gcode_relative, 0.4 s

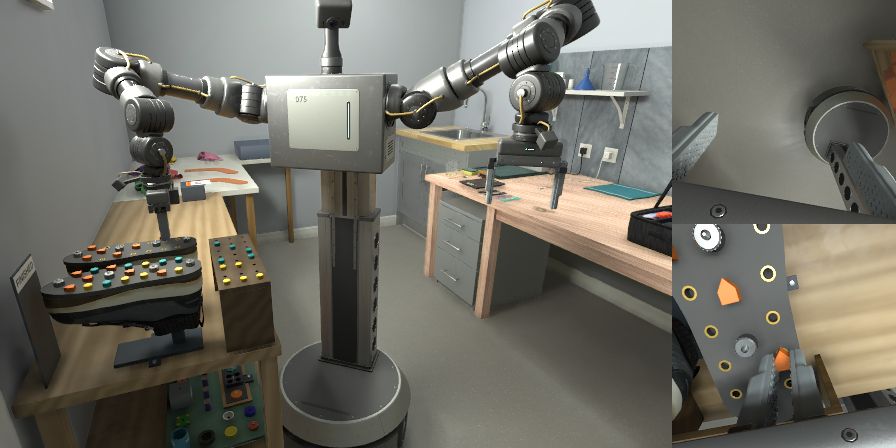R 487 -292 204, 0 0 -100, -77 -64 0, 12. L 366 516 328, 0 0 -100, 0 -100 0, 110. Base. Camera 1236 421 569, -89 -31 -34, -33 95 -1

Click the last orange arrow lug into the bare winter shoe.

T1 G91 G1 X0.6 Y-0.2 Z-11.5 A0.0 B0.0 C0.0 S0.0
